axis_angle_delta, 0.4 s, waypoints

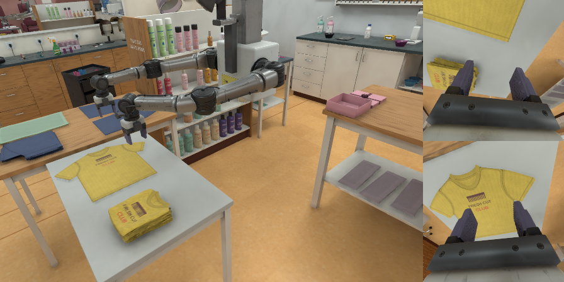R 684 -399 233, 0 0 -100, -100 5 0, 66. L 668 -10 231, 0 -1 -100, -99 -14 0, 66. Base. Camera 989 1085 831, -48 -71 -51, -81 58 -5

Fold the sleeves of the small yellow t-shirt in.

right position: 1.2 -0.3 -0.4; rotation: 0.01 -0.03 1.00 5.9; gripper: 6.3
left position: 1.0 -0.6 -0.1; rotation: 0.08 0.01 -1.00 5.4; gripper: 6.3
base: 0.0 0.0 0.0
